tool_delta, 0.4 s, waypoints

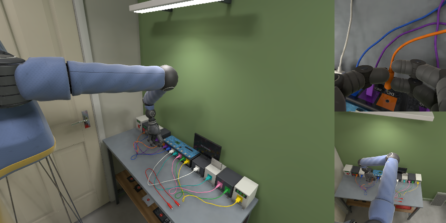R -67 762 1040, 18 96 -21, -71 27 65, 2, tips 0 -13 157, 15 11 159, -15 12 159. Base. Camera 814, 1 41 91, 100 -1 0

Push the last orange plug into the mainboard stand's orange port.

R488501509500499500498t500517488i500485492m500484491 B500500500
